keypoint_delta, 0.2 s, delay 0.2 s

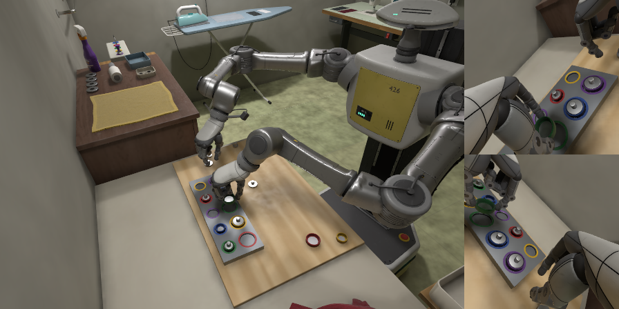R -114 634 772, 0 100 0, -73 -1 -68, 11, tips 15 32 134, 16 71 136, 7 47 80, -11 43 71. L -55 635 593, 0 100 1, 100 0 4, 21, tips 14 -24 134, 16 -75 135, 7 -48 67, -11 -47 60. Base. Camera 713, -4 62 78, 100 7 0

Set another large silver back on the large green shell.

R477507549499499496502500506t500500500i500499500m500500500r500500500 L500501500484500499515500500t501487498i502512498m500500500r500500500 B500500500
